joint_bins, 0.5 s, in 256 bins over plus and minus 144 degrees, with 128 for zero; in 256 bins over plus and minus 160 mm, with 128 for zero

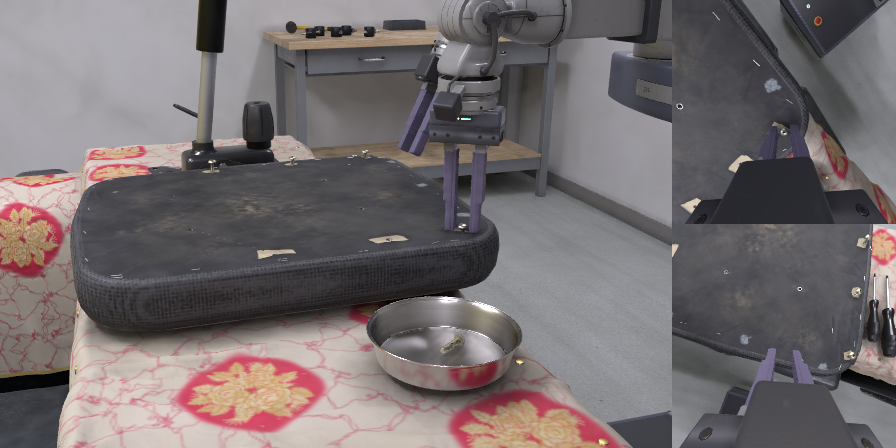R joints -12 21 25 0 -62 0, 596 -54 112, 46 10 -88, 21 -98 0, 22. L joints 6 95 95 0 -90 -131, 638 228 84, 0 0 -100, -82 58 0, 18. Torso joints 693. Camera 1019 1029 378, -25 -91 -32, -96 27 -1

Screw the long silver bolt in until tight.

128 128 128 128 128 128 71 128 128 128 128 128 181 56 128
